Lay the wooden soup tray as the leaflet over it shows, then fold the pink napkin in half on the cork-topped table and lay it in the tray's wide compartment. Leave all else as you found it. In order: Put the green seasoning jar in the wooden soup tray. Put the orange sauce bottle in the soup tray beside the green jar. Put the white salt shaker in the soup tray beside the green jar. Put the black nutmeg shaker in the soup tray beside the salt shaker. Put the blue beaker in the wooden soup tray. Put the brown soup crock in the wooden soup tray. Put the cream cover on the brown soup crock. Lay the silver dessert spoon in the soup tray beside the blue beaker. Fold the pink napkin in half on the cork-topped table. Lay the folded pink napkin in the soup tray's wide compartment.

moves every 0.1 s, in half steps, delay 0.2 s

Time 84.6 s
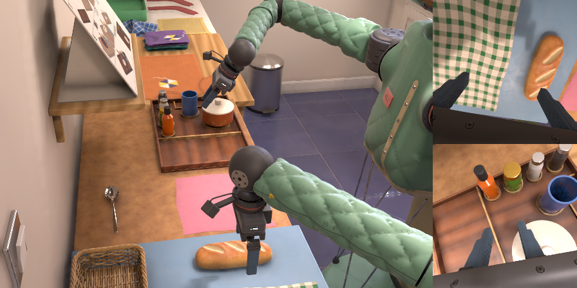C533 R490698610446584503506500600041e557652729 L520691439501600500486500599110e628651374

R458514414499530496500e400510390
R458514414498530498500e409510386
R458518416498530498500
R458522414499530496500
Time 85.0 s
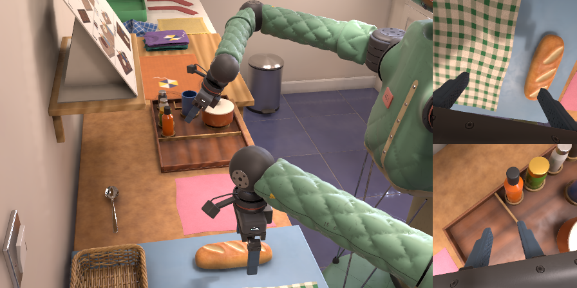C533 R480702591452586515530500595041e536653706 L521691438500600500486500599110e629651374

R458520414497530495500
R460526414496528497500e444522385
R460528416498528498500e451524386
R458528414498528498497e456524383
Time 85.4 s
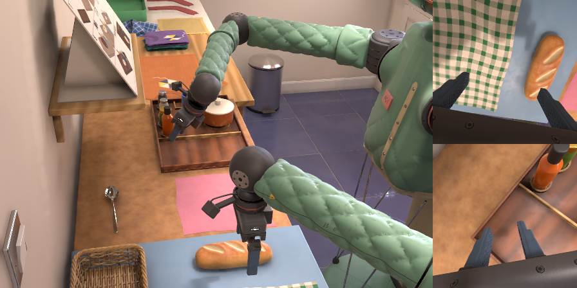C533 R470707571459588524551500586041e522657682 L521691438500600500486500599110e629651374

R458530416496526497500
R457526418496526497500
R456524416496528497500
R456522416496528499500e480524376
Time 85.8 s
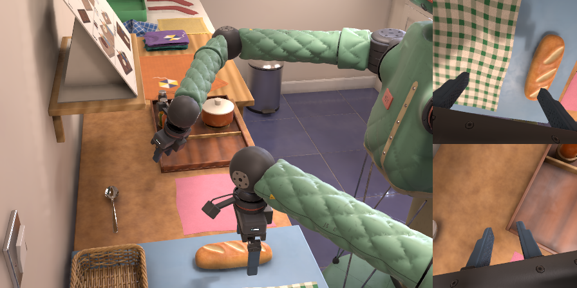C533 R460714552468590531568499573038e514662657 L521691438500600500486500599110e629651374

R456518416496526499500e486514377
R452512413494526499500
R452502413494528499500
R452494415496528499500
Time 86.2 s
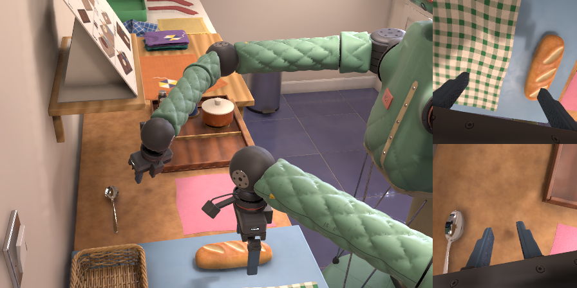C533 R450719532477591534583499556038e510666631 L521691438500600500486500599110e629651374

R453488417496528501500
R458484424494526501500e517490365
R463484440494524501500
R470488457496522501500
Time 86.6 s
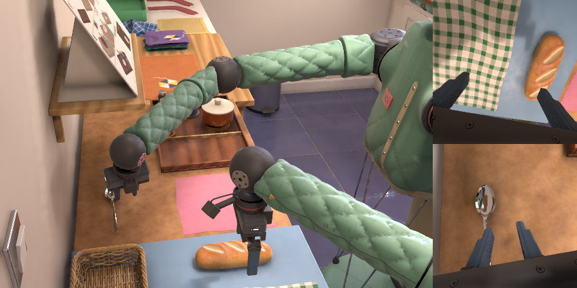C533 R439718513487592536593499537038e512665604 L521691438500600500486500599110e628651374

R482500480498516502500
R490506498498510502500
R495506505
hold
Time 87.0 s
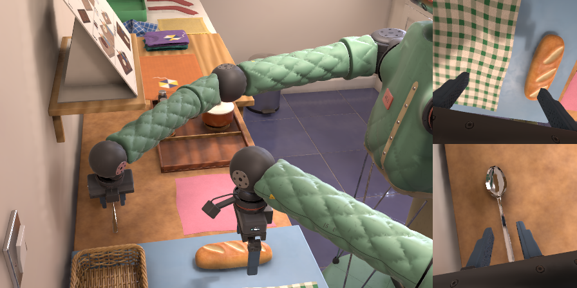C533 R435718507492593535597500524038e515664591 L521691438500600500486500599110e628651374

R504496503500500500500
hold
R501498504500500500493
R500516512
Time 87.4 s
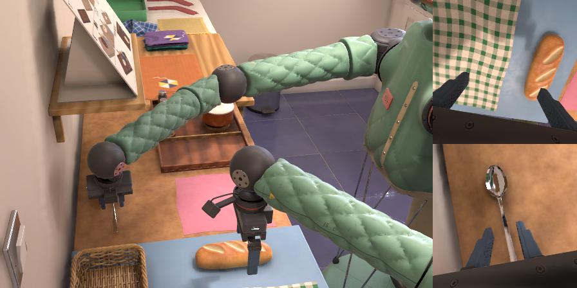C533 R434719507492593535597500523038e515665590 L521691438500600500486500599110e628651374

R498532520498500500483
R498534520
R499526514
R503512507
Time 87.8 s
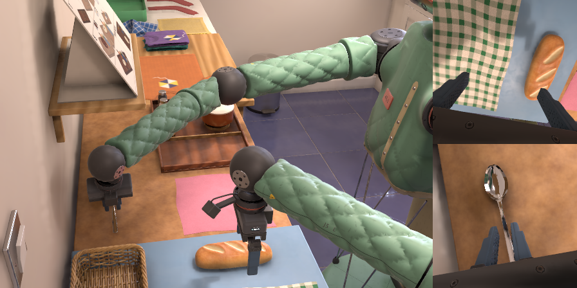C533 R433724510492593535597500523021e514668593 L521691438500600500486500599110e628651374

hold
hold
R504496503500500502480
hold
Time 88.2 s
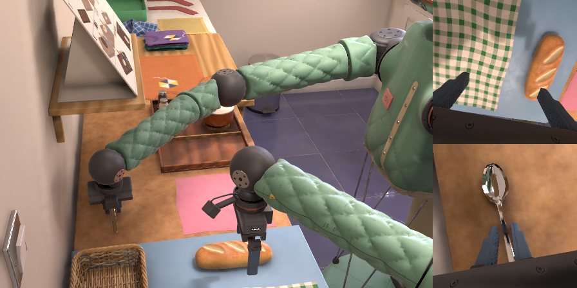C533 R433726510492593535597500523021e514669594 L521691438500600500486500599110e629651374

R502498502500500500500
hold
hold
hold
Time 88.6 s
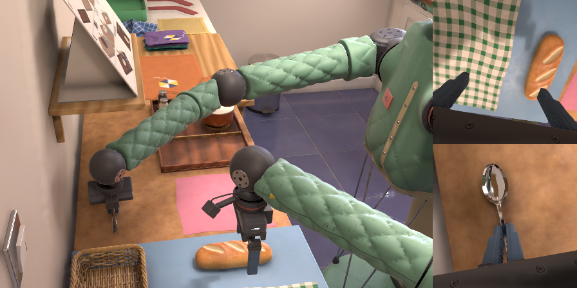C533 R433726510491593535597500523007e514669594 L521691438500600500486500599110e628651374

R505488505
R508478510
R519476526500496500500e494494517
R531480547500492500500e488500551
R543484570500488500500e487508585
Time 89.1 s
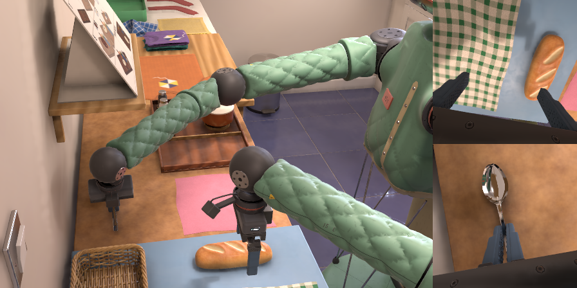C533 R434724511491593535597500524007e513668599 L521691438500600500486500599110e628651374

R551488584500484498500e492514602
R553484592500480498500e493504607
R551480592500480498500e497474607
R547474593500480498500e501464606
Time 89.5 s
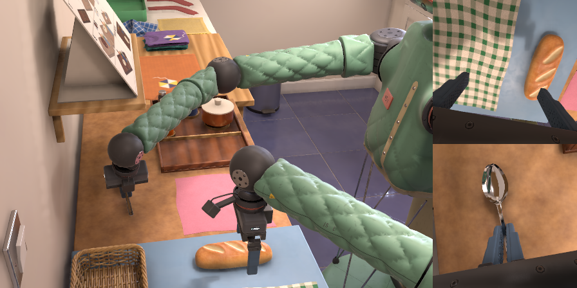C533 R444721527487593534594501534007e511669625 L521691439500600500486500599110e629651374

R543468592500480498500e507474599
R538460595500478498500e511482596
R532454592500480498500e516484591
R528448593500480498500e520478592
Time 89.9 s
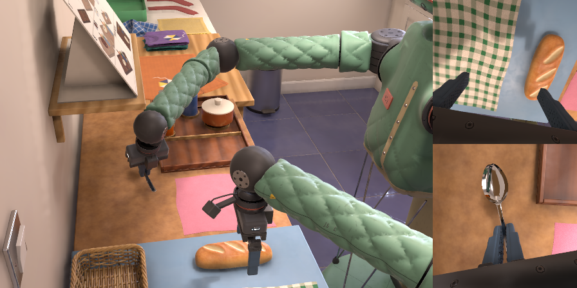C533 R453716547482593531587501549007e512661650 L521691438500600500486500599110e629651374

R525444589500478500500e522478584
R521442590500478500500e526474585
R521444590500478498500
R520444592500478498500
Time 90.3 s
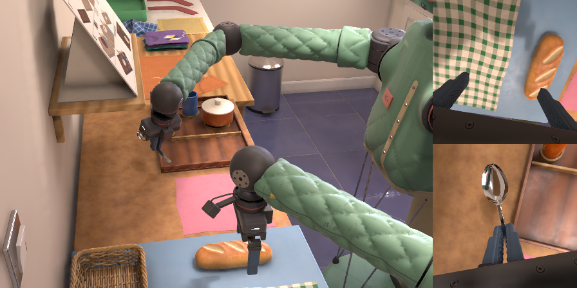C533 R459705566477593528578501563007e518655673 L521691439500600500486500599110e629651374

R518446591500478500500
R520450594500478500500e543480582
R521456596500478500500e549480583
R523462598500478500500e553488582
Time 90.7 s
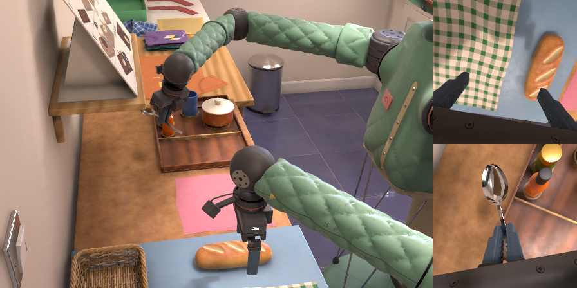C533 R463693586473593523566501575007e528650693 L521691438500600500486500599110e629651374

R523470598500476500500e559496583
R525476601500476500500e563496580
R527484599500478498500
R529490602500478500500
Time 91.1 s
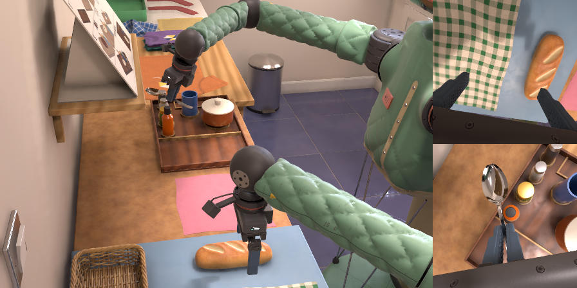C533 R468686607469593518551501586007e542647714 L521691439500600500486500599110e629651374

R531496600500478500500
R532504602500478500500
R533512600500476500500
R536520597500476500500
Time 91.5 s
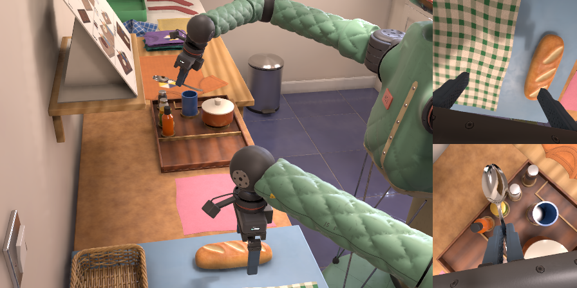C533 R474685629466593512535500593007e561649732 L521691439500600500486500599110e629651374

R538526593500474500500
R538538585500474500500
R539552579500472500500
R540566567500470500500
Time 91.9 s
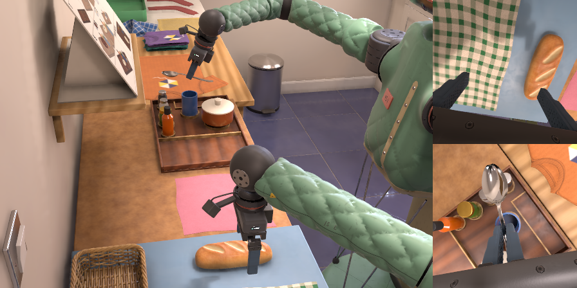C533 R482690650465593506517501599007e584652746 L521691439500600500486500599110e629651374

R538576555500470500500
R532576535500472500500
R524574521500474500500
R516560509500480500500
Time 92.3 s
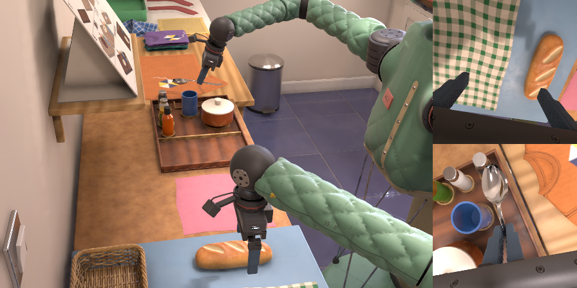C533 R490706664464593498494500600007e602654754 L521691439500600500486500599110e628651374

R510540502500488500500e498500500
R504520499
hold
hold
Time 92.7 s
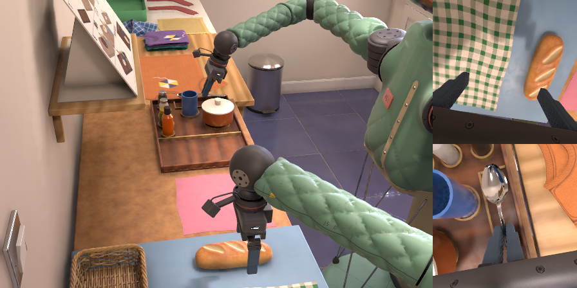C533 R493718666465594493481500598007e605654755 L521691439500600500486500599110e628651374

hold
hold
R502500498
R500506498
R500508498500498500500
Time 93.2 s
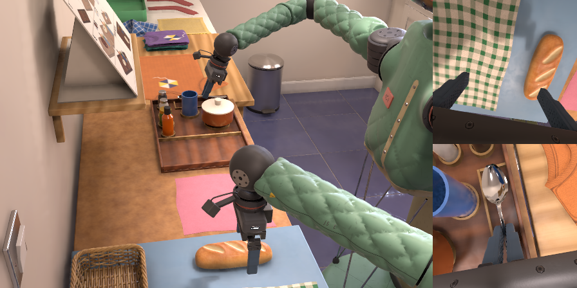C533 R493718666465593493481500598007e605655755 L521691439500600500486500599110e628651374

R500508498
R502508498
R502508500
R502508500
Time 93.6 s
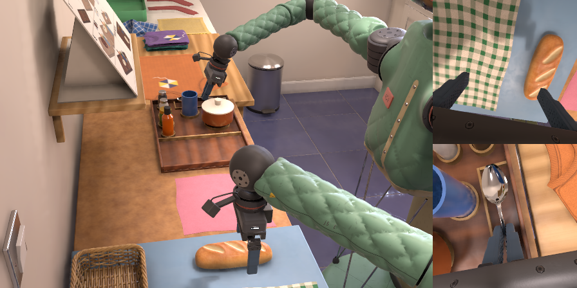C533 R492721666465594493480500598007e604655755 L521691439500600500486500599110e628651374

R502506498
R502506498
R500506500
R500502500
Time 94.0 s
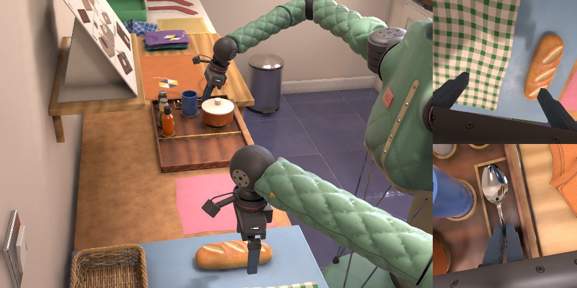C533 R492723666465594493480501598007e604656755 L521691439500600500486500599110e628651374

R502498500500500502510
hold
hold
hold
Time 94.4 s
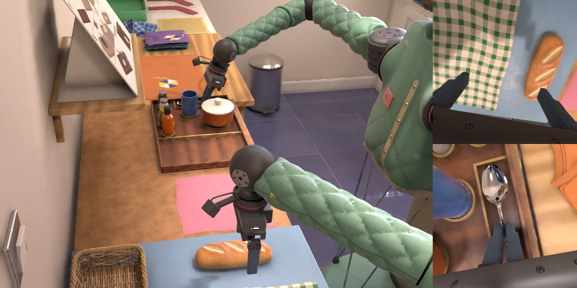C533 R492724666465593492480501598007e604656755 L521691439500600500486500599110e628651374

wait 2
R502498498
hold
R502488498 L502498509
R502470500 L504502521
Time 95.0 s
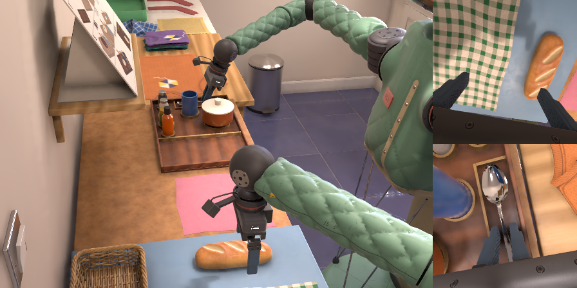C533 R492724666465593492480501598017e604656755 L521691439500600500486500599110e628651374

R504452493500500498500 L506506542
R505440475 L507510565
R507432453501500496500 L509514579
R507432434502500492500 L509516587
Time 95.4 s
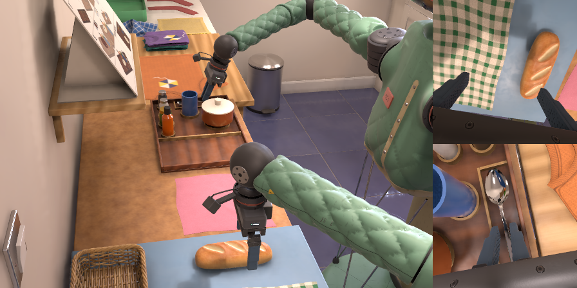C533 R493717664466594492480501598017e603655754 L521692446500600500486500599110e624652376

R505436413502500492500e413496466 L509516596e436504522
R501454402502502492500e402498458 L511516596
R496470399502502490500e394498450 L512516592500498500500
R493484393502500490500 L511516596
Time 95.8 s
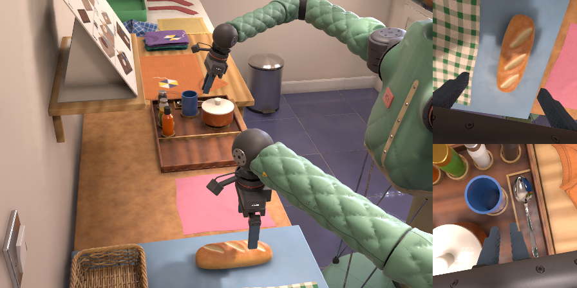C533 R493703646471595494481501598017e588654748 L523697468500600500486500599110e612653380

R489494394502500492504 L511518596500500500497
R489502394500500492500 L510520594
R489508392502500492508 L512522594500500500489
R486510395502500492500e402506419 L512522592
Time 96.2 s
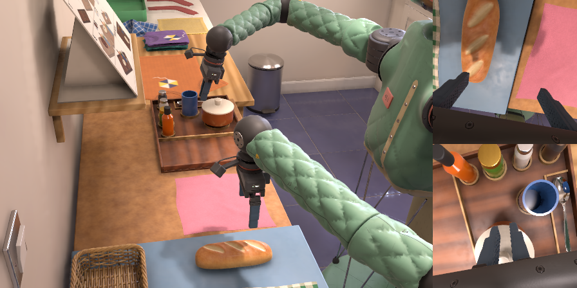C533 R491701625477597495482501598021e565655735 L525701487500600499485501599110e596655387

R487510393500500492504 L512522592502500500488e427514549
R487510393500502492500 L512524592e426512554
R487512393502500492504 L512524592500500500485
R487514393502500492500 L512526594
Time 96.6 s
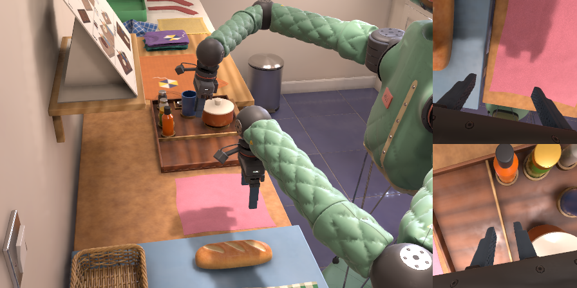C533 R487704601483599496482501598029e545656717 L527706508501600499485501599087e581658397

R485514393502500492503 L511524596500498500484
R486516395501500494500e433514397 L512524594
R486520395499500494503e439512396 L512522594500500502488
R484522399500502492500 L512520590
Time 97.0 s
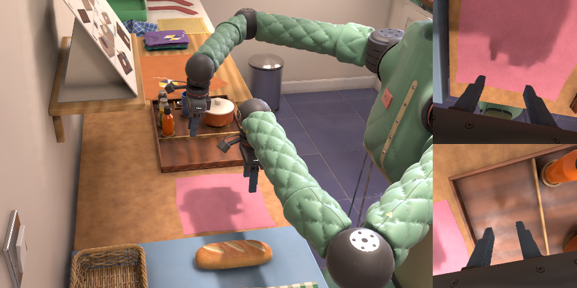C533 R484708578490599497482501598036e529658696 L529712529501600498484502599056e565662412

R485528403500502492500 L511520586500500500496
R486534409499500494500 L509520575
R488536428501500494500 L507520556e468518549
R492536449501500494500 L505522534
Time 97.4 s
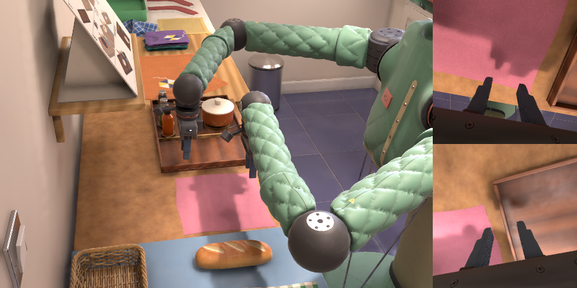C533 R480715556497600498483502599039e519663675 L531718548501600498484502599040e552666428

R498532471 L505522517
R500530490e497518485 L505524507
R502520498 L502516500
R502508500 L502506498500498500500
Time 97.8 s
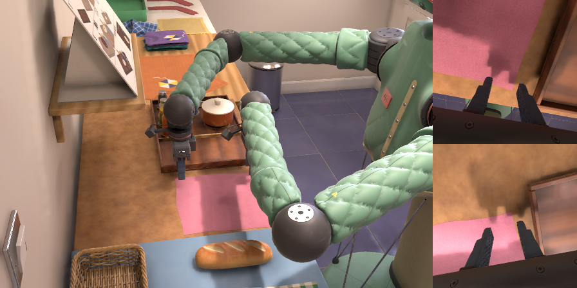C533 R478723546500600498483502599039e517666667 L531723555501600498484502599040e549669433

hold
L502498500
hold
hold
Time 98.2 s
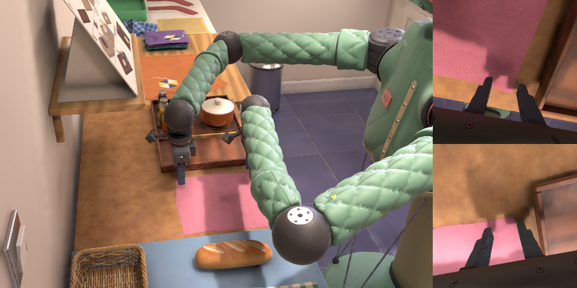C533 R478725546500600498483502599039e517667667 L532725555501600498483502599040e550670432

hold
L502494498
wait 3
R502502500 L504504503
R500512502 L505514507500500502500
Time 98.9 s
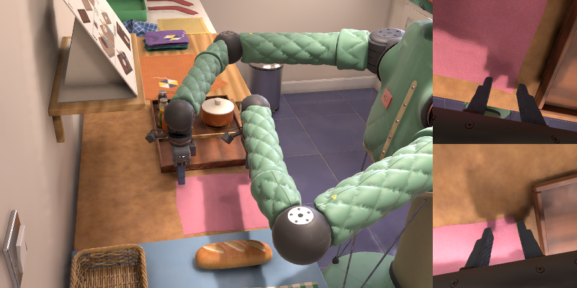C533 R478725546500600498483502599039e517667667 L532725555501600498483502599040e550670432

R500514502498500498500 L503518507
R502508502 L502510502
R502504500500500500500 L502504500
L502502500
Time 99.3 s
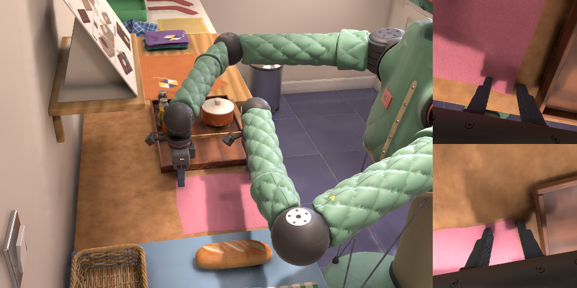C533 R478728546501600497483503599039e517668668 L532728556500600498483502599040e549672433

R502504498500500500493 L502504498502500500492
R503504496 L503504496
R503502495500500500485 L503502495500500500484
R503502495 L503502496
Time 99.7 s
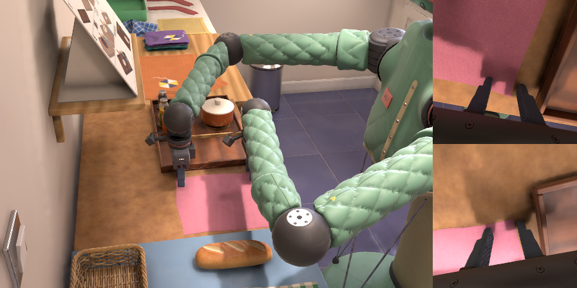C533 R478728546501600498483502599034e517669667 L532728555500600498483502599033e550672433

R502504498502500500490 L502502498500500500490
R503504496502500500490 L503502496500500500490
R503502496500500500494 L503502496502500500494
L503502496
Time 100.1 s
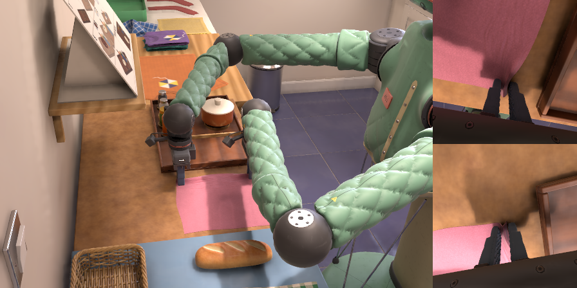C533 R478728545500600498483502599014e517669666 L532728555500600498483502599013e550672432

R503504496500500500495 L503502496500500500495
R503502496 L503502495
R503502496
hold
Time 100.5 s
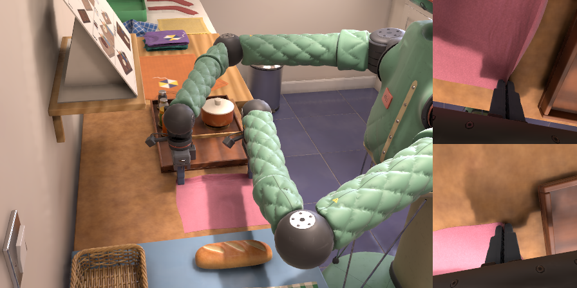C533 R478728544500600497483503599002e517669666 L532728554500600498483502599002e551672431

hold
R504490489 L504490489
R504474478 L506474481500500500500
R506456469502500500500 L508456469
R510446459 L510446459
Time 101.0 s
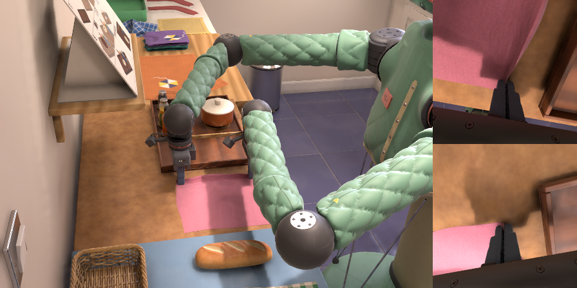C533 R478727543501600497483503599002e516668664 L532727552500600498483502599002e552671429

R513446447502500500500 L512448449502500500500
R513452437502500500500e483478433 L514452440
R514464431 L514464431
R515476427502500500500 L513478425500500498500
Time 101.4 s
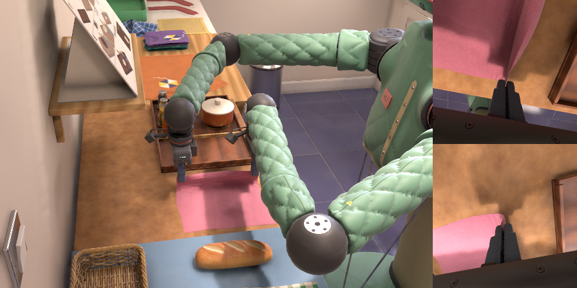C533 R480715531501600499483501599002e513662654 L535715541499600499483501599002e559665418

R515498425 L513496425e562498437
R513512425 L515510425e566502438
R514522431500500502500 L514522431500500500500e564510446
R513526437 L513528437e560514453
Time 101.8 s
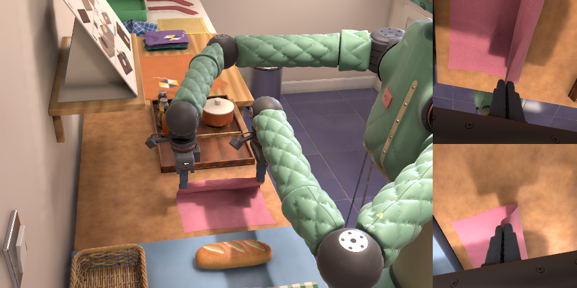C533 R483714514501600500483500599002e510662638 L537714524500600500483500599002e573663404

R510526449 L512526449
R510524459 L508522459
R505518473 L505518473
R506512481 L505512483
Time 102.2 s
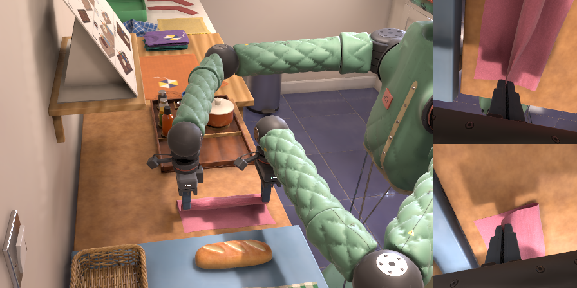C533 R485720503500600500483500599002e510665626 L539719512500600500483500599002e585665395

R504504493 L504504491
hold
hold
hold
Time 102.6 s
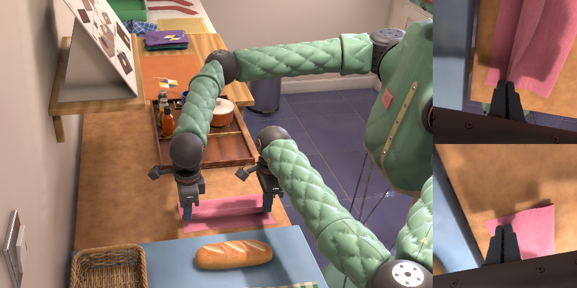C533 R486722499500600500483500599002e510666624 L540722508500600500483500599002e588666393

hold
hold
L501498504
R501496504
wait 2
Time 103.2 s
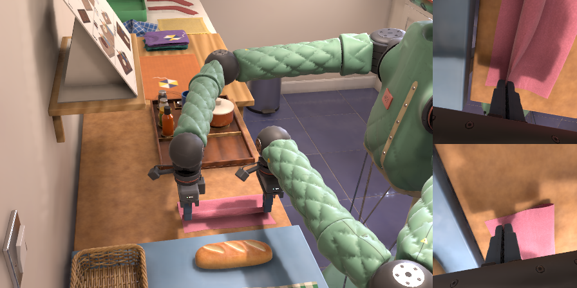C533 R486722499500600500483500599002e510666624 L540722509500600500483500599002e587666393

hold
R502498500500500500540 L502496502500500500540
R502498502500500500540 L502496502500500500540
R504496503500500500540e500498490 L502498502500500500540
R504496503500500500536 L502498502500500500525
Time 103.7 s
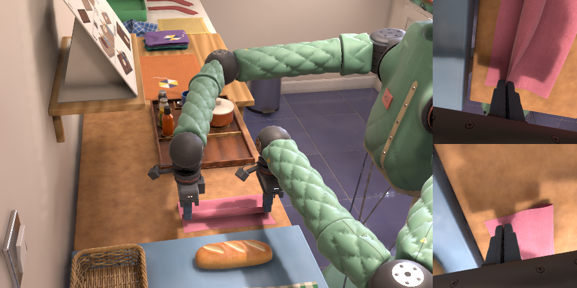C533 R486722499500600500483500599004e510667624 L540722509500600500483500599014e587666393

hold
hold
hold
hold
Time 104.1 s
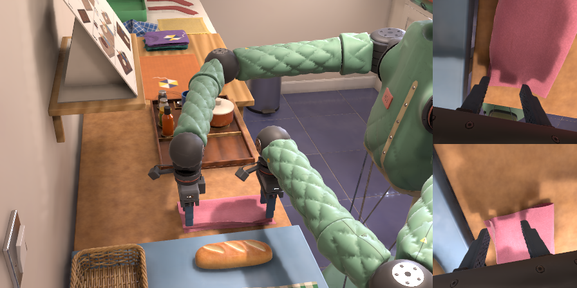C533 R486722500500600500483500599051e510665624 L540722509500600500483500599050e587666393

R499492514500500500493 L499494514500500500494
R494486538498500500500 L496486538
R492488562496500499481 L492488562498500502482
R490498580 L488498579496500501500e425508560
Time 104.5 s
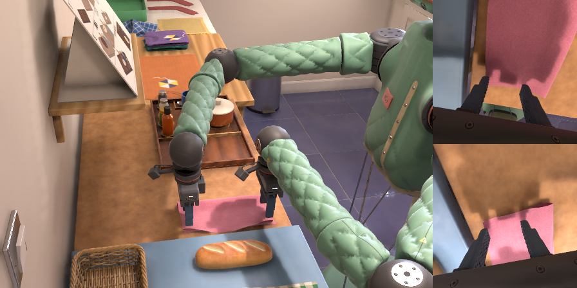C533 R485722502500600500483500599051e510665628 L539722511500600500483500599047e584666396

R489506575498500500497 L489506575496500499496e431510560
R492510560 L494508560e447510551
R497508534 L497508534e472512529
R502502513500500500500 L500502512e489508514
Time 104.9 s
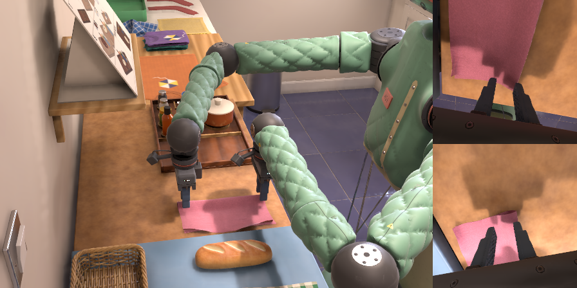C533 R483722517500600498483502599029e511667642 L537722526501600498483502599028e569667408

R504496501 Le497506505
hold
hold
hold
